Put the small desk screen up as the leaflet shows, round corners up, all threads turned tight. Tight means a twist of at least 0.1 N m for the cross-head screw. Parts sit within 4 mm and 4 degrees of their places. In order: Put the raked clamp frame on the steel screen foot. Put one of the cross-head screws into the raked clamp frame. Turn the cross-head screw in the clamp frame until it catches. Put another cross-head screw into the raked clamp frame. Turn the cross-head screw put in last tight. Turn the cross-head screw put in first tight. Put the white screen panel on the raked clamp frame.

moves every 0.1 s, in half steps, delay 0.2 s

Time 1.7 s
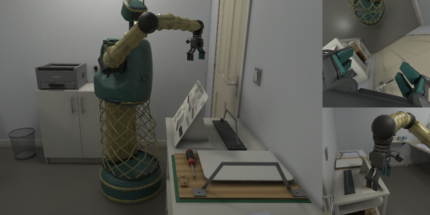C518 R564553715500600500574500567112e482492626

hold
B500500497
B500500490
B500500481
B500500472
B500500462
R498500499 B500500453
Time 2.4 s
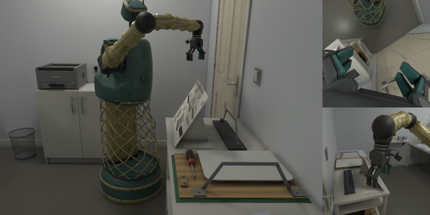C518 R562553708500600500577500563112e475492624

B500500446
B500500439
R498498499 B500500433
B500500428
B500500424
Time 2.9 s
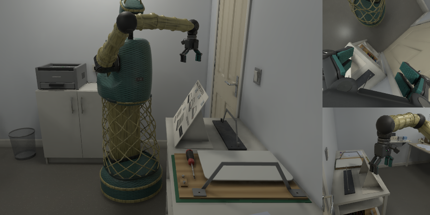C518 R549553683500600500589500545112e446492619

R500500500 B500500421
B500500419
B500500420
B500500421
B500500422
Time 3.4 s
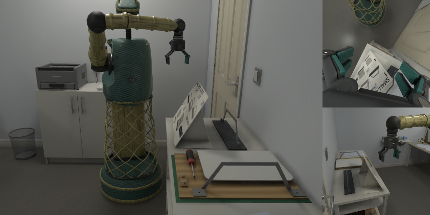C518 R521553653500600500599500517112e404492623

B500500425
B500500430
B500500435
B500500442
B500500449
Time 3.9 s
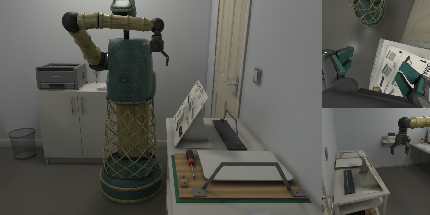C518 R489553634500600500599500489112e369492637

B500500457
R503500501 B500500465
B500500474
B500500484
R504500500
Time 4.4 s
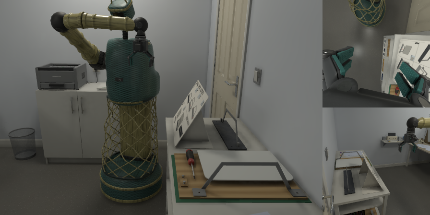C518 R470553628500600500597500474112e351492649

B503500499
B509500500
B516500499
B523500499
B530500498
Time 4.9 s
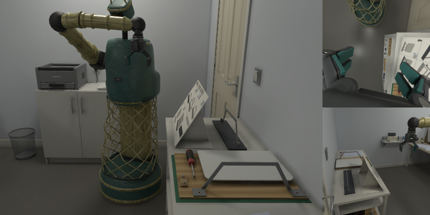C518 R468553624500600500596500473112e349492646

B536500497
B541500497
B546500496
B552500496
B557500496
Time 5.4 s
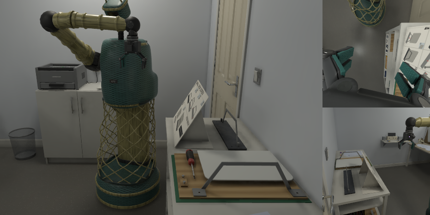C518 R461553604500600500596500472112e342492628

B560500495
B563500494
B567500494
B569499494
B570499494
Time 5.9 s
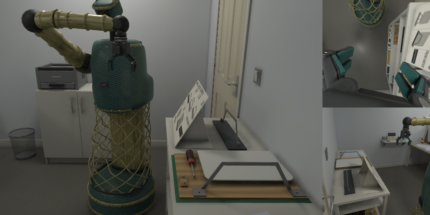C518 R448553572500600500596500470112e330492597

B571500496
B572500496
B571500494
B570499494
B567499494
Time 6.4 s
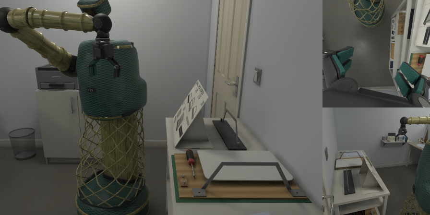C518 R434553534500600500595500468112e316492562

B565500496
B562500497
B558500495
B554500495
R499498503 B550500495
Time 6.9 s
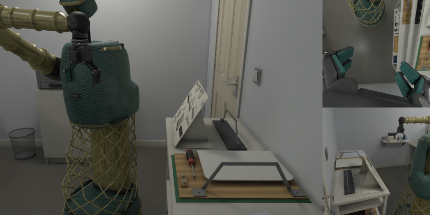C518 R419553501500600500594500467112e302492531

B545500496
B539500497
B532500497
B526500498
B520500498
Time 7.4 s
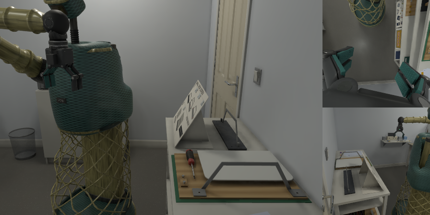C518 R409553479500600500594500465112e293492511

B514500499
hold
B502500502
B501500507
B502500513
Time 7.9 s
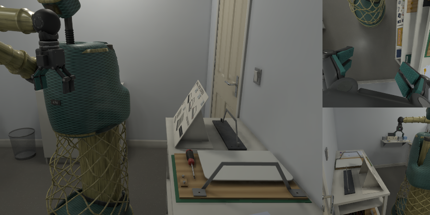C518 R407553473500600500594500465112e290492505

B503500519
B503500525
B504500531
R503500501 B506500536
B507500541
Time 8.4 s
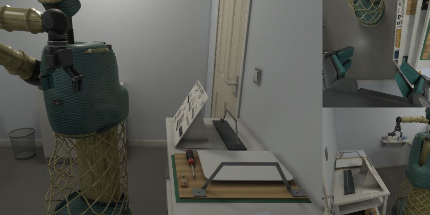C518 R417553474500600500596500473112e298492496

R502500499 B508500546
B509500552
B510500557
B510500561
B511500565
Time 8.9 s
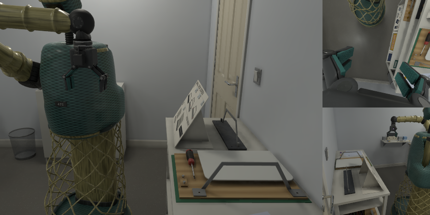C518 R439553477500600500600500491112e318492477

R502500502 B512501569
B513501572
B513501574
B513501578
B514501580
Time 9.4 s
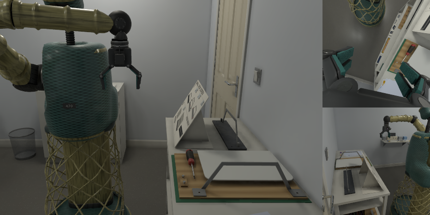C518 R470553488500600500599500517112e353492458

B514501582
B514501583
B515501584
B515501585
B515501585
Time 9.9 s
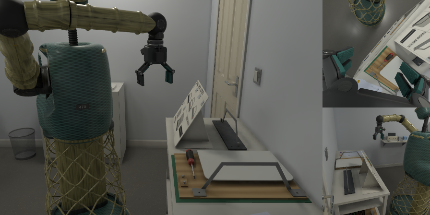C518 R500553513500600500588500547112e399492447

B514501584
B514501584
B514501583
B514501581
B514501580
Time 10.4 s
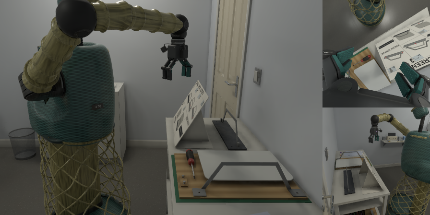C518 R522553546500600500569500572112e447492451

B514501577
B513501574
B512501571
B512501567
B511501563
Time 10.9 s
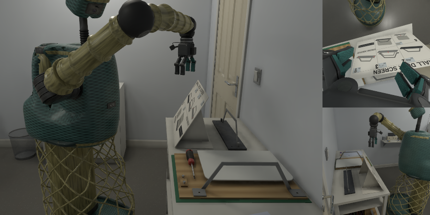C518 R532553580500600500545500589112e487492468

B510501559
B509501555
B509501550
B508501545
R499500498 B507501539
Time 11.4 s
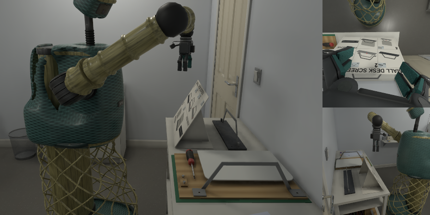C518 R533553607500600500525500597112e513492488

B506501534
B505500528
B504500522
R499500498 B503500517
R501500498 B502500512
